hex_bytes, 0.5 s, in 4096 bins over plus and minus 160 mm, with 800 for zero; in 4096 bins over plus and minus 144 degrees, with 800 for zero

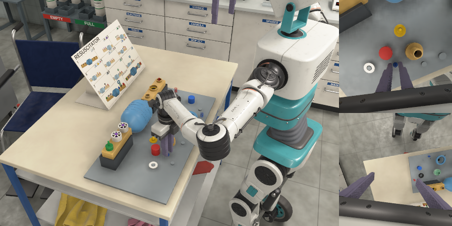R 235 601 1405, 0 100 0, -64 0 -77, 128. L -17 950 908, 0 100 0, 63 0 78, 19. Base. Camera 984, -1 64 77, 100 1 0

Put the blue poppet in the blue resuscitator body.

80080080080080080000083B8216DD800800800F35800800800
